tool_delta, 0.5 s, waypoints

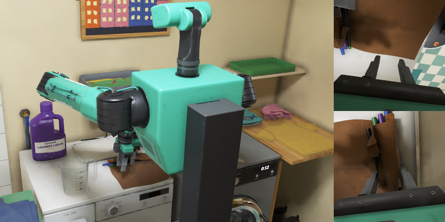R -136 974 1740, -6 100 -5, -48 1 88, 50. L -163 922 1582, -12 99 -5, 45 1 -89, 43. Base. Camera 991, 2 38 93, 100 -5 0

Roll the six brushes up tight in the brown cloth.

R503511500500499498499 L503532499499503498496
